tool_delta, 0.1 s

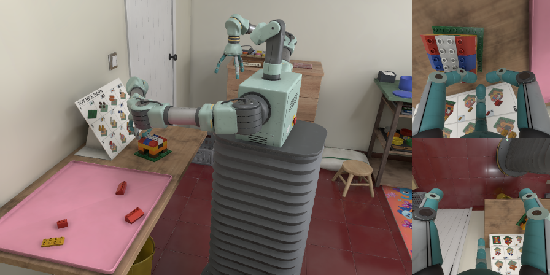R 144 445 1750, 0 100 0, -70 0 -71, 142, tips 0 -82 147, 71 41 147, -71 41 147. L -284 675 1427, 0 100 0, -3 0 -100, 18, tips 0 18 133, 14 -9 133, -14 -9 133. Base. Camera 777, 1 42 91, 100 -3 0

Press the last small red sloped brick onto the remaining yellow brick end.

R499501500500500500500 L479567495500500485499t500499500i500501500m500499500 B500500500
